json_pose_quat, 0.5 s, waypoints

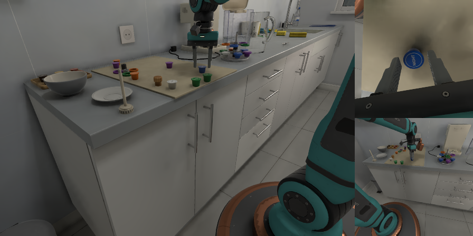R 529 -185 891, 0 0 -100, 91 42 0, 45. Camera 109 511 1085, 55 -69 -47, -79 -61 -3
{"arm": {"position": [0.529, -0.185, 0.891], "rotation": [0.000, -0.537, -0.844, -0.001], "gripper": 0.045}}

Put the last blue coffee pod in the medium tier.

{"arm": {"position": [0.529, -0.185, 0.889], "rotation": [-0.001, -0.536, -0.844, -0.001], "gripper": 0.035}}
